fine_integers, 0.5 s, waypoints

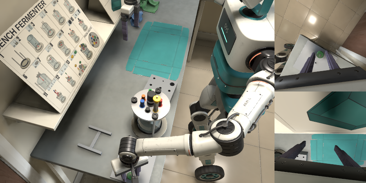R 550 -240 232, 0 0 -100, -39 -92 0, 128. L 530 469 31, 0 0 -100, 91 40 0, 46. Base. Camera 501 791 973, 1 -63 -77, -100 -2 0
55014,-23958,23173,-30757,6240,-14,12800,53018,46943,3085,-17130,-26293,38,4603,0,0,0

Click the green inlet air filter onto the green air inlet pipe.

55007,-23966,23204,-30756,6241,-13,12800,53063,46912,2792,-17136,-26308,19,1903,-1,0,1
